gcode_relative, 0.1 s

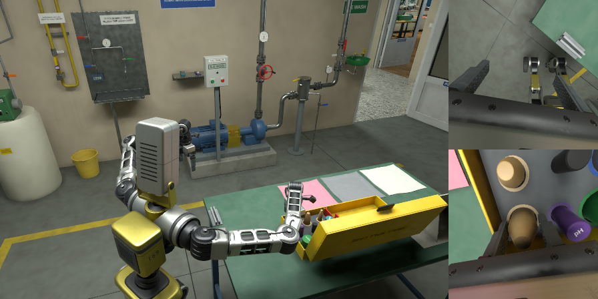R 552 -322 52, 6 -4 -100, -53 -85 0, 50. L 390 221 252, 0 0 -100, -21 -98 0, 110. Base. Camera -441 -740 1037, 66 57 -49, 64 -77 -2

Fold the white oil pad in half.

T1 G91 G1 X0.1 Y0.1 Z11.3
